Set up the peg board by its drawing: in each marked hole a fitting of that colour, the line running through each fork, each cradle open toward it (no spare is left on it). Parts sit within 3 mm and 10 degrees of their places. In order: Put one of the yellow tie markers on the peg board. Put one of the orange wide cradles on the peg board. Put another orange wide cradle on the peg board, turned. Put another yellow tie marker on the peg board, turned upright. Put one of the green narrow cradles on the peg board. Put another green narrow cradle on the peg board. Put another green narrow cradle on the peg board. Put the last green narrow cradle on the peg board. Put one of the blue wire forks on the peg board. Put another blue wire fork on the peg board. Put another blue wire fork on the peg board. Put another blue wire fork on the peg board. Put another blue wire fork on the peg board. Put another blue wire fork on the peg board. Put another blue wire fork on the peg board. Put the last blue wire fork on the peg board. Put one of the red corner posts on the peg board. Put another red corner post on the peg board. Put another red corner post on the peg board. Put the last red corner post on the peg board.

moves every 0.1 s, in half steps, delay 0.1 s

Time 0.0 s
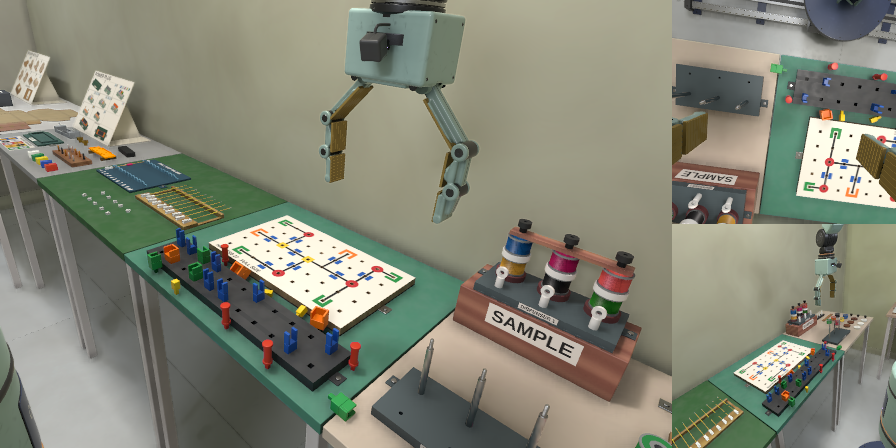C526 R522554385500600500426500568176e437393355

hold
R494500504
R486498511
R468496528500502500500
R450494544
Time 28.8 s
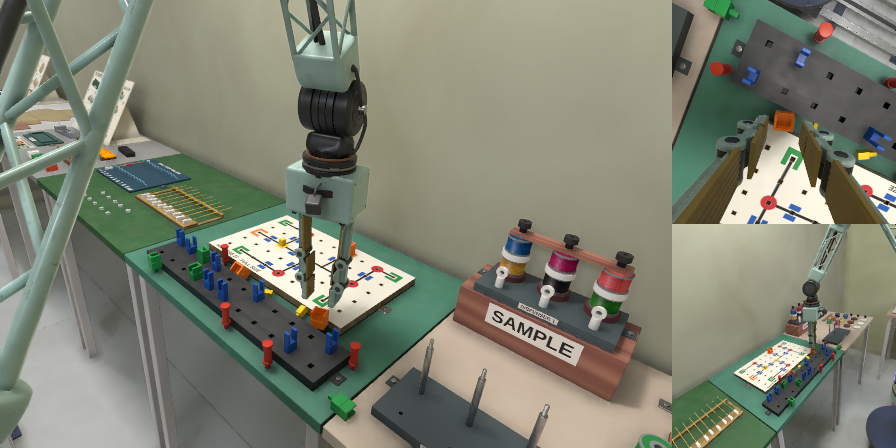C526 R502612411500600500409500541042e476427354

R500542500500498500500
R500544500
R500534500
R500522500500500500500
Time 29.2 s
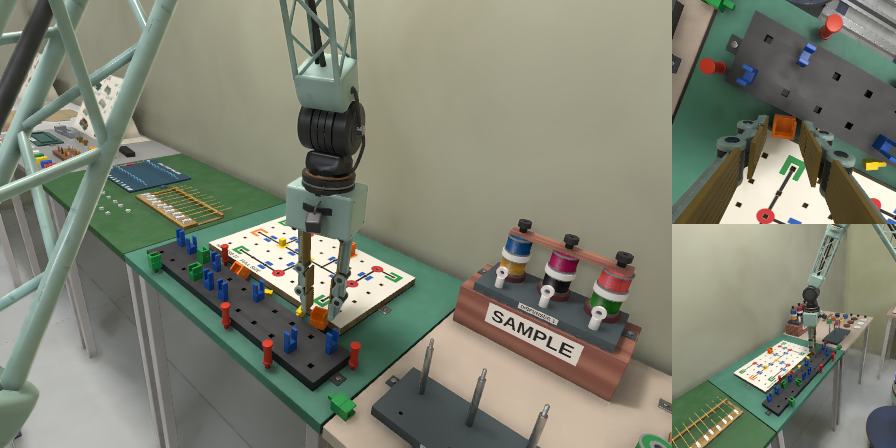C526 R502621411500600500408500540042e480432361

hold
hold
hold
R500500500
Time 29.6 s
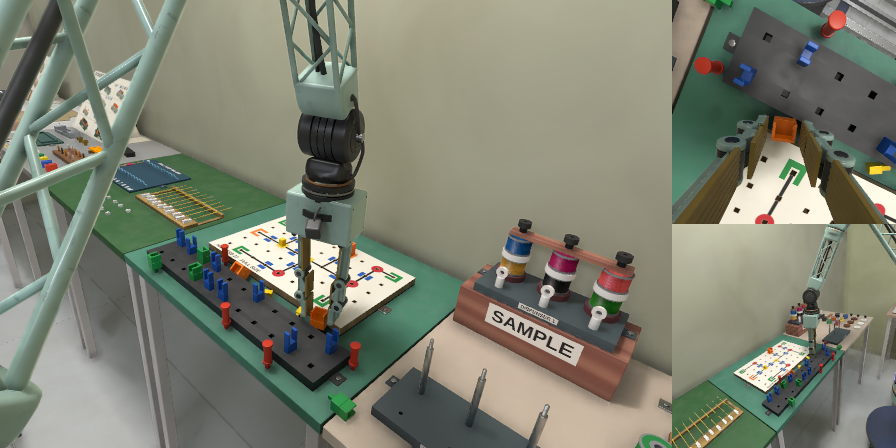C526 R502622411500600500408500540042e480433362

hold
R500500500500500500477
hold
hold
hold
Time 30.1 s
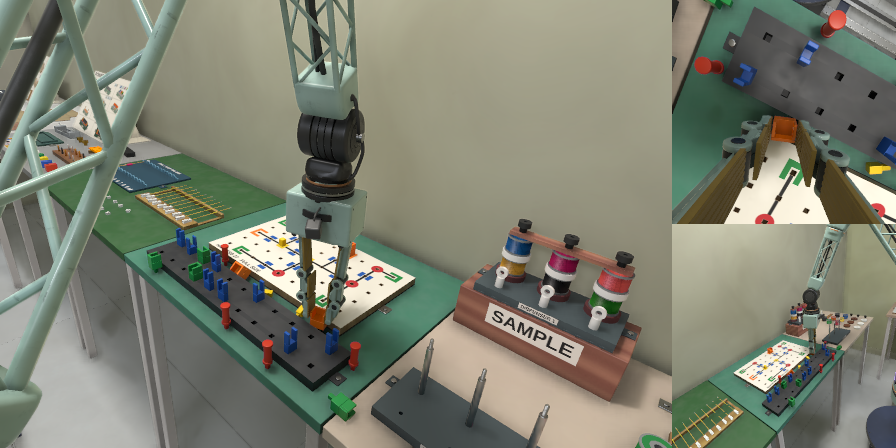C526 R502622411500600500408500540029e480433362

hold
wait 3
R500484500
R500466500
R497436503500498500500
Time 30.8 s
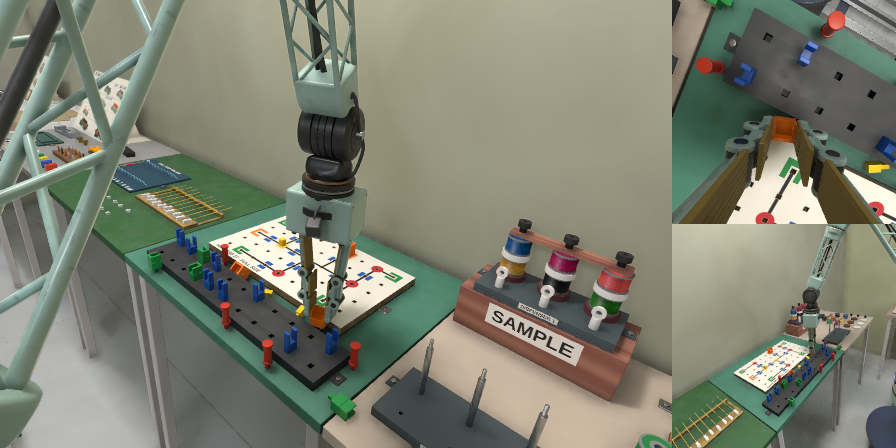C526 R502620411500600500408500540029e480432361

R495418511500494500500
R485422530497484501500
R474448556497474501500
R463476580497468501500
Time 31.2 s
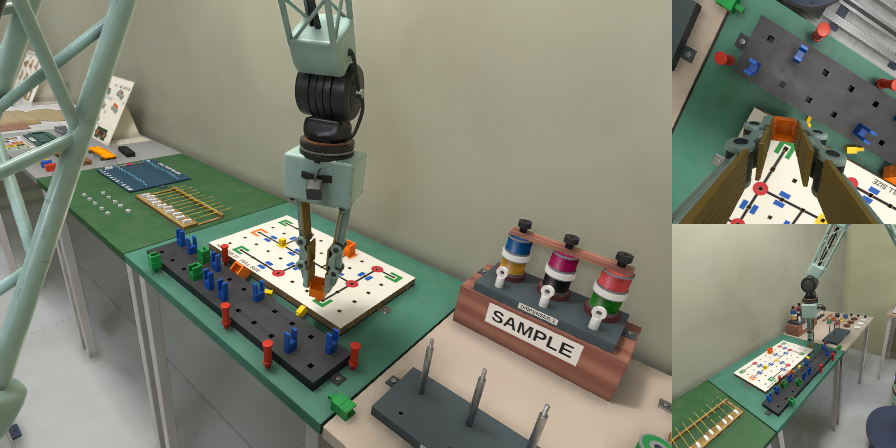C526 R500605415500600500406500533029e474425351

R456492592500466500500
R452502601502464501500
R452504601504464502500
R454502602504464502500
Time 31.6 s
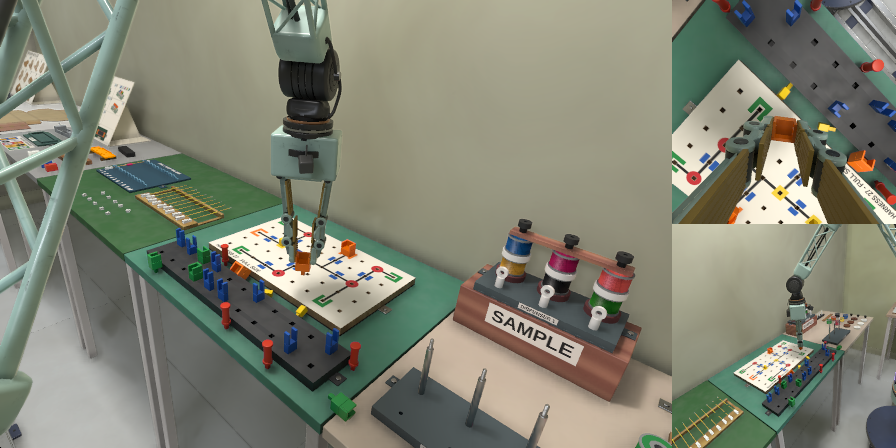C526 R491603435501600498400501508029e468429360

R453502599504464502500
R452502601504464502500
R452502601504464502500
R453502599504464502500
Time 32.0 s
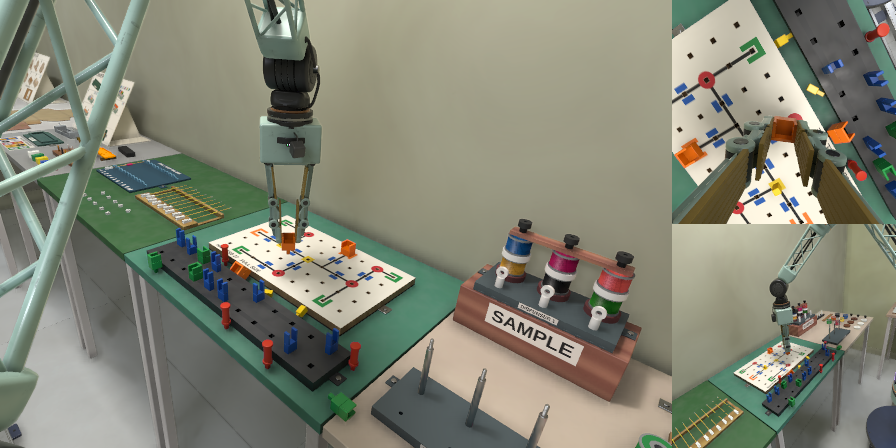C526 R480603458501600498402500479029e462438375

R453502599506466502500
R453504599506466502500
R453502599504464502500
R452502601504464502500
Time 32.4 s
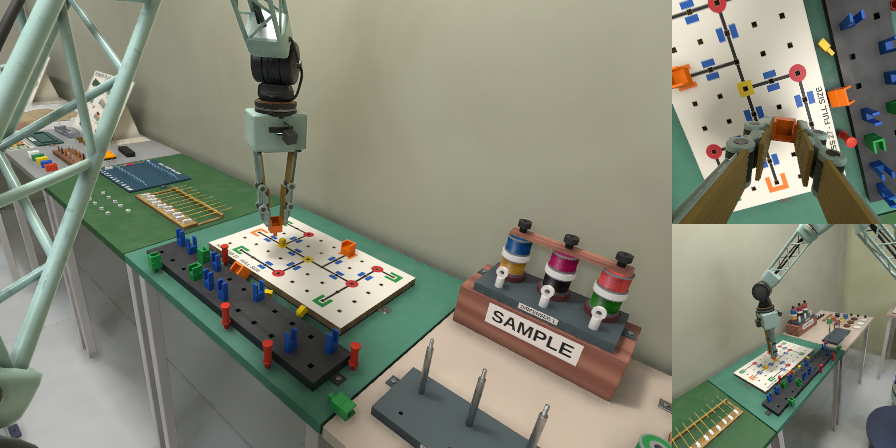C526 R472603476500600498409500458029e458445384

R455504600504464502500
R456514597504464502500
R459530589504466502500
R469548567506472501500
